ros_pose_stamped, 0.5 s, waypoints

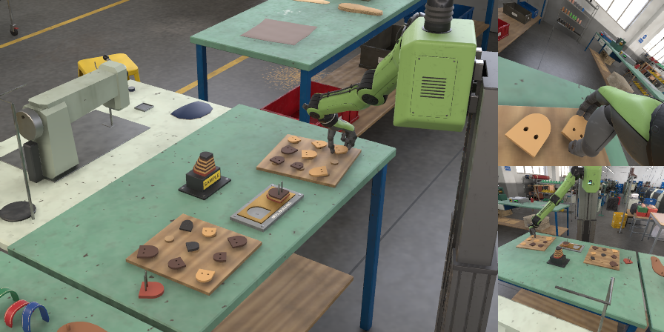R 313 -604 29, -3 -1 -100, -75 -66 3, 47, tips 15 15 124, 24 76 125, 6 77 125, -10 43 56. Base. Camera 107 1741 1283, 20 -85 -49, -98 -22 -1
pose: {position: {x: 0.3133, y: -0.6039, z: 0.0290}, orientation: {x: 0.911, y: -0.413, z: -0.012, w: 0.009}}
gripper: {position: 0.0466}
thumb: {thumb_x: 0.0148, thumb_y: 0.0146, thumb_z: 0.1243}
index: {index_x: 0.0238, index_y: 0.0758, index_z: 0.1251}
middle: {middle_x: 0.0062, middle_y: 0.0767, middle_z: 0.1252}
ring: {ring_x: -0.0099, ring_y: 0.0425, ring_z: 0.0561}
base: {forward: 0.0000, left: 0.0000, turn_left: 0.000}

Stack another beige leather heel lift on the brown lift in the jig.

pose: {position: {x: 0.3308, y: -0.5944, z: 0.0783}, orientation: {x: 0.931, y: -0.361, z: -0.035, w: 0.028}}
gripper: {position: 0.0317}
thumb: {thumb_x: 0.0172, thumb_y: 0.0468, thumb_z: 0.1164}
index: {index_x: 0.0218, index_y: 0.0600, index_z: 0.1215}
middle: {middle_x: 0.0061, middle_y: 0.0606, middle_z: 0.1202}
ring: {ring_x: -0.0099, ring_y: 0.0426, ring_z: 0.0559}
